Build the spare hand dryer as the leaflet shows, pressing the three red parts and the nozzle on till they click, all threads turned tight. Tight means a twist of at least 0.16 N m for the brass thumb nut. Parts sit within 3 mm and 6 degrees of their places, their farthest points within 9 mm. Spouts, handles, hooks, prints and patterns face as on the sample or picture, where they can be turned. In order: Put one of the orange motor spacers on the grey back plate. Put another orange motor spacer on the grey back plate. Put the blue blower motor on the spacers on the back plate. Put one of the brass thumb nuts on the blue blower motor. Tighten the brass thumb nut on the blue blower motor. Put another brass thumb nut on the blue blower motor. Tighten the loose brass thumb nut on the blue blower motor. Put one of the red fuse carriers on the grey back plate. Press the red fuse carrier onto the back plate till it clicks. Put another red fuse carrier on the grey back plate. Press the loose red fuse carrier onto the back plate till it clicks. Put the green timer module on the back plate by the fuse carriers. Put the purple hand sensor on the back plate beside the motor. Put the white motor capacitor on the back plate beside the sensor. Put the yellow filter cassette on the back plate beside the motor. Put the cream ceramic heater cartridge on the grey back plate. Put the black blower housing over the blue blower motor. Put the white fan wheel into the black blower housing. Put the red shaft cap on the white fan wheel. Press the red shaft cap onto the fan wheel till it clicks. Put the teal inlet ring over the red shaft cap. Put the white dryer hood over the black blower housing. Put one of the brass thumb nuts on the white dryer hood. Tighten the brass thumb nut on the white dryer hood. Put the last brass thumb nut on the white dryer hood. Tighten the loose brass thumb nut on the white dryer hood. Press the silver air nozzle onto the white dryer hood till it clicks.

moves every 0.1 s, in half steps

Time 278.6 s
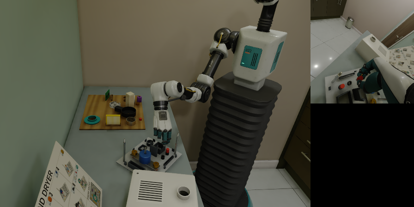C529 R522668461503600500516499401006t515534624i525556626m507556625r490542556l478542551e570639536

R502566501
R501552502500500500500
R504538501
R504520499
hold
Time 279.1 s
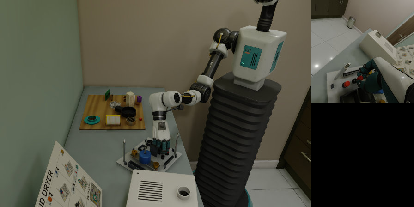C529 R522679461503600500516499401006t515534624i524556626m507556625r490542556l478542551e571641538

hold
hold
hold
hold
R501496502
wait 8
R504498501t502513496i497491497m499495498r500501499
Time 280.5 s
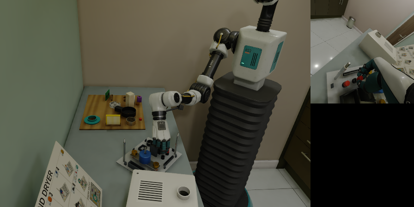C529 R521678461503600500516499401006t515534624i524556626m507556625r490542556l478542551e571641538

R506502502499500502500
R506506502497500503500
R504508499
R502508499
R502508501
